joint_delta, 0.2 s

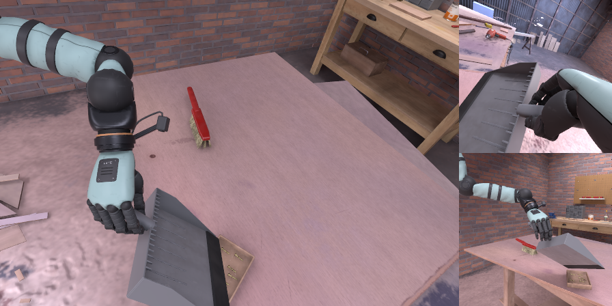R joints 36 16 74 72 -42 18, 268 -454 1055, 12 -25 -96, -52 -84 15, 11, tips 16 32 124, 22 63 125, 5 53 125, -11 52 121, -29 53 109. Torso joints 575. Base. Camera 222 -725 1536, 44 53 -72, 85 -51 15

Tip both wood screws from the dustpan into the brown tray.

R450437540487498622489t506536482i498474488m500491495r500501500l500500500 B500500500
